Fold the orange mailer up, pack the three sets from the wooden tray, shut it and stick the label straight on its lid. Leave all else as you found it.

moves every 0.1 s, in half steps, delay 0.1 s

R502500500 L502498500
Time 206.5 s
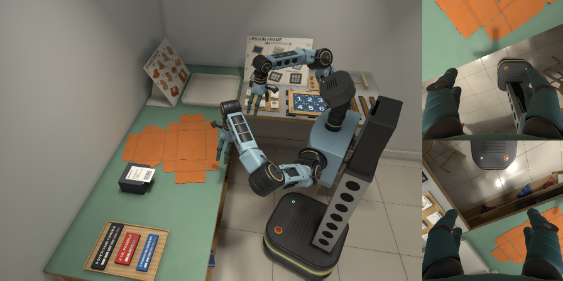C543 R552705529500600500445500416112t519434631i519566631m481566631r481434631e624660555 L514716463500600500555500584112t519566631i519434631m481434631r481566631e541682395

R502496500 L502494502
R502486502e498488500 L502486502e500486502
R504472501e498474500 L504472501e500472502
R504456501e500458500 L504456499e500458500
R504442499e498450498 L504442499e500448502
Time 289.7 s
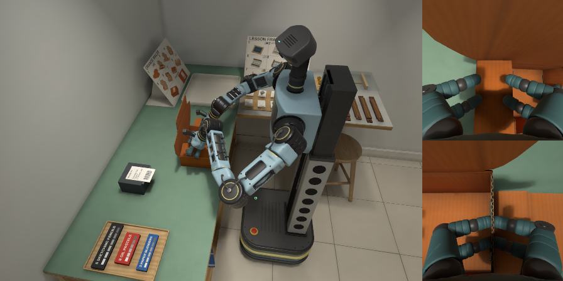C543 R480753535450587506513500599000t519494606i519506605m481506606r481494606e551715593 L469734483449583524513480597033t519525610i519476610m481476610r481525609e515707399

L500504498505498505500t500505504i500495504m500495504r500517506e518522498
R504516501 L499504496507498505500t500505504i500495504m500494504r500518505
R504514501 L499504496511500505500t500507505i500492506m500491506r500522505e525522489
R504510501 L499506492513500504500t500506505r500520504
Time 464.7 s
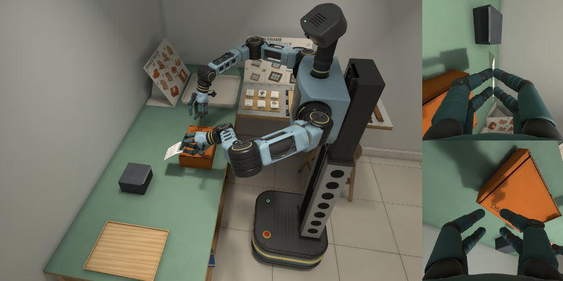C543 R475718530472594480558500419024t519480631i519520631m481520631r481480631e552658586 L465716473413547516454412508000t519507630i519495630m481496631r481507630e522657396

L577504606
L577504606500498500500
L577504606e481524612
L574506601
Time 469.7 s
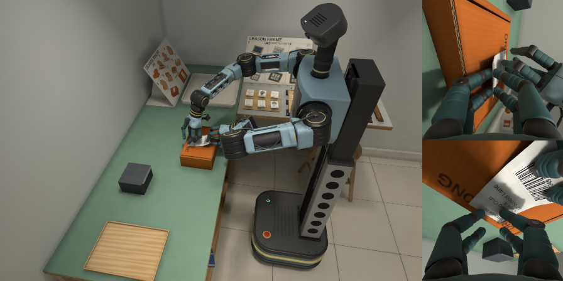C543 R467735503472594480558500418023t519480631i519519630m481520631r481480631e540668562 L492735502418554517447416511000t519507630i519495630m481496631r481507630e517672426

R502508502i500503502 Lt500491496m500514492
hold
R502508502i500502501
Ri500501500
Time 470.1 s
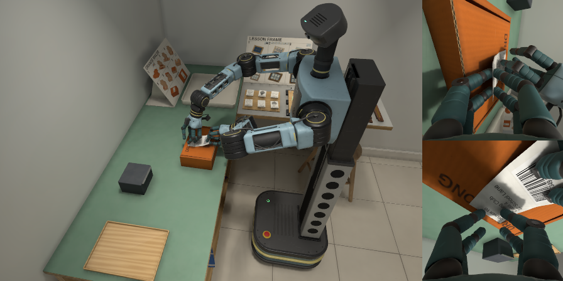C543 R467735503472594480558500418023t518481631i519520631m481520631r481480631e540668562 L492735502418554517447416511000t519507630i519495630m481496631r481507630e517672426

Rt500498501
R502510500
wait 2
L502492500t500494498i500510495m500510495r500488495
Rt500497501 L502488500t500498499i500504498m500504498r500496498
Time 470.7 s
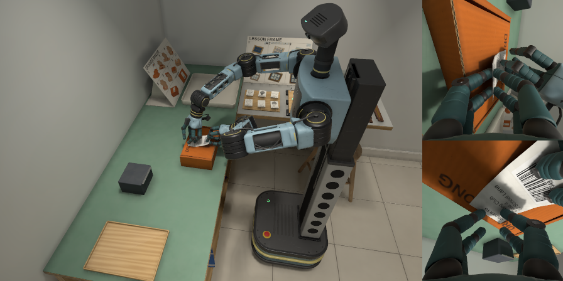C543 R467735503472594481558500418023t518481631i519520631m481520631r481480631e540668561 L492735502418554517447416511000t519507630i519495630m481496631r481507630e517672426

L506486499t500501500i500499500m500499500r500501500
L510490499t500503500i500497500m500497500r500503500
Rt501496502i500500501 L516494498t500505500i500495500m500495500r500505500
L518496496t500507500i500491499m500490500r500508500
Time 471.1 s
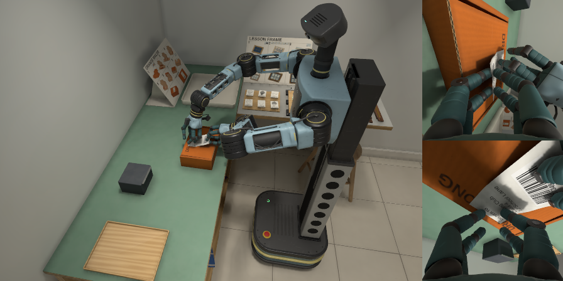C543 R467735503472594481558500418023t518481630i519521631m481520631r481480631e540668561 L492733502418554518447416511000t519508630i519492632m481494631r481509631e517671426

L520496495i500492498r500505500
R500508502t500495502 L519496493i500494498m500494500
R498508502t500493502 L520498495t500502500
Ri500499500 L520498495r500501500
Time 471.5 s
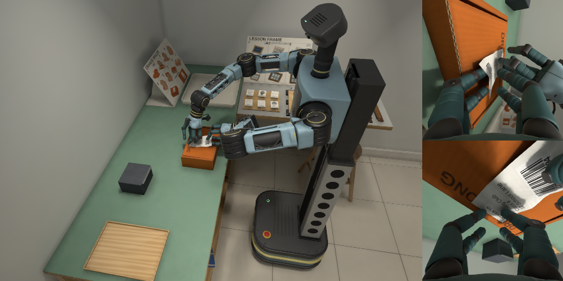C543 R467735503473594481558500418023t519483631i519521632m481520631r481480631e540668561 L494733501418554518447416511016t519515630i519482631m481485631r481515631e517671426

Ri500498500 L520498495
Rt500493502 L518498496t500500501i500500499
R498510502i500497500 L516498496i500501499
Ri500497499 L514498496i500502499
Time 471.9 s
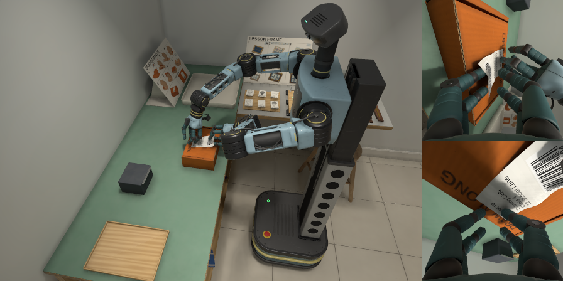C543 R467735503473594480558500418025t519481631i519522632m481520631r481480631e540668561 L496732501418554518447416511019t519516631i519481631m481484631r481516631e517672426

Rt499493502
Ri500496499 L510498499i500502499
Rt499492502 Li500502500
Ri500499500 Li500501501
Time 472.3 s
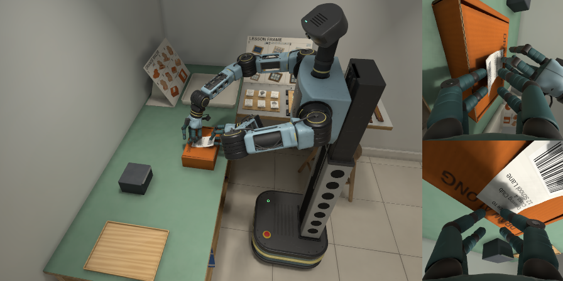C543 R467735503472594481558500418022t518481631i519520631m481520631r481480631e540668561 L498732500418554518447416511017t519516631i519483630m481484631r481516631e517672426

Ri500501500 Li500501501
hold
Ri500502500
Rt500492502
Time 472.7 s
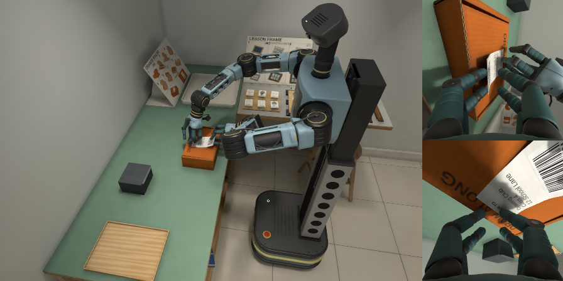C543 R467735503472594481558500418022t518481631i519519631m481520631r481480631e540668561 L498732500418554518447416511016t519516631i519484631m481484631r481516631e517672426

Rt501491502 L498502500
Ri500502501
Ri500501501 L498502500
hold
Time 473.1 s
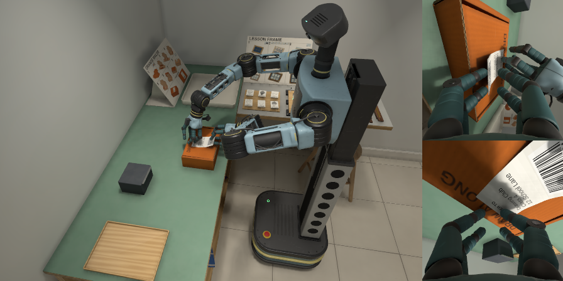C543 R467735503472594481558500418024t519481631i519520631m481520631r481480631e540668561 L498732500418554518447416511016t519516631i519484631m481484631r481516631e517672426

hold
hold
L502502500
L504502499
Rt500491502 L506502499
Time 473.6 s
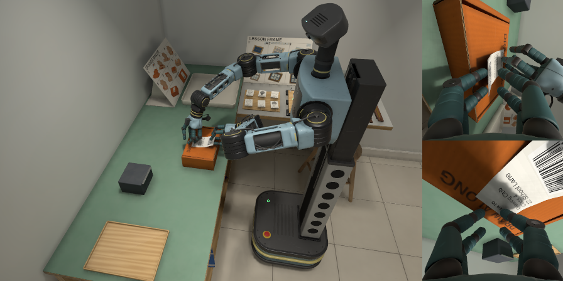C543 R467735503472594481558500418024t519480631i519520631m481520631r481480631e540668561 L498732500418554518447416511016t519516631i519484631m481484631r481516631e517672426

L506502499
L506502499
L506502499
L506502499
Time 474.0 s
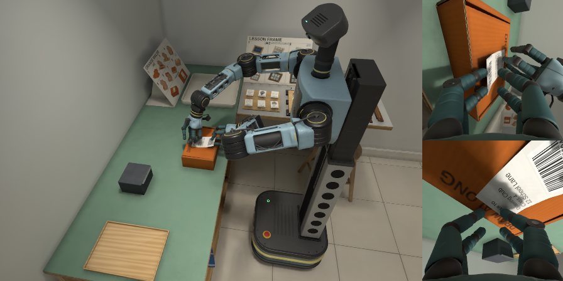C543 R467735503472594481558500418024t519480631i519520631m481520631r481480631e540668561 L499733500418554518447416511016t519516631i519484631m481484631r481516631e517672426

hold
Ri500500499 L504502501
hold
hold
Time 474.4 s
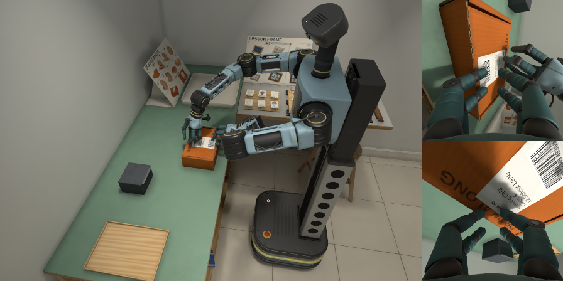C543 R467735503472594481558500418024t519480631i519520631m481520631r481480631e540668561 L500733500418554518447416511016t519516631i519484631m481484631r481516631e517673426

Ri500500501
Ri500500501
L499498496t500506499i500494500m500494500r500506500
Rt499491502 L502486469t500517499i500483500m500483500r500517500e496482474
L500474441499500496500t500516500e496468442
L487472421499500478500r500511500e499446405
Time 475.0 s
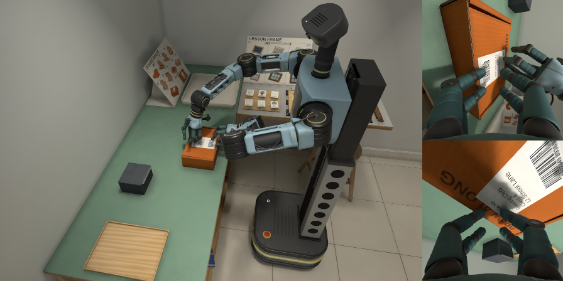C543 R467735503472594481558500418024t519480631i519520631m481520631r481480631e540668561 L500732499418554518447416511028t519523631i519478631m481478631r481522631e517672425

L472478415500502458500e511438375
Rt500492502 L455484419500502441500
L445488425503504431500
Rt501493502i500501500 L440492428502504427500
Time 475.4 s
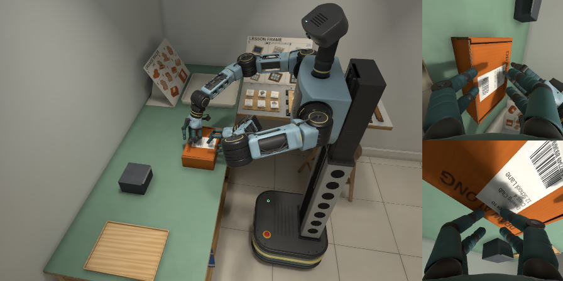C543 R467735503472594481558500418025t518479631i519520631m481520631r481480631e540668561 L497729486429568518433427512049t519533631i519467631m481467631r481533631e517663409

L436494430504504425500
L433500439505506423500
L428508449508506424500
Rt500494502 L425526472508508424500
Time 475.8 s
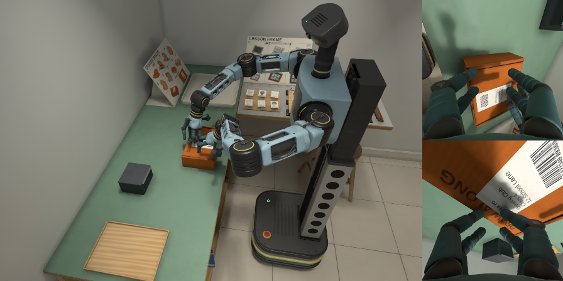C543 R467735503472594481558500418025t519479631i519520631m481520631r481480631e540668561 L487730474462591518410459514050t519533631i519467631m481467631r481533631e523655394

L428542490509510430500
L450546503509510448500
L473538508
L490524503
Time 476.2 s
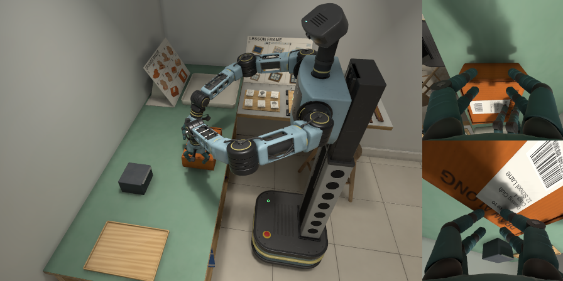C543 R467735503472594481558501418025t518479631i519521631m481520631r481480631e540668561 L477735471500597522402495518050t519533631i519467631m481467631r481533631e520659400

hold
Rt501494502i500499500
L500502502
hold
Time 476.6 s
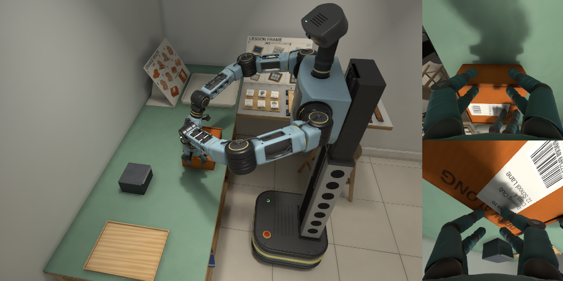C543 R467735503472594481558501418025t519479631i519520631m481520631r481480631e540668561 L476738471505597524402500519050t519533631i519467631m481467631r481533631e519661402

hold
Rt500494501 L500504502
L500508502
Rt500495501 L500512502
hold
L502514502
Lm500501501r500501501
hold
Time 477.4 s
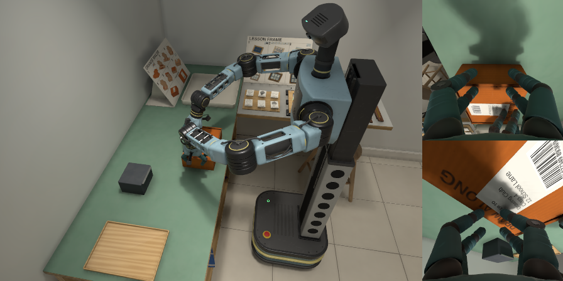C543 R467735503472594481558501418025t519479631i519520631m481520631r481480631e540668561 L476738471504597525402500519050t519533631i519467631m481466631r481532631e519662402

R501512504
Rt500496502 Lm500501501r500501501
Ri500501501 L500514500
Lm500501501
R498512502t501497501
Lr500502501
Ri500501500 Lm500502501
hold
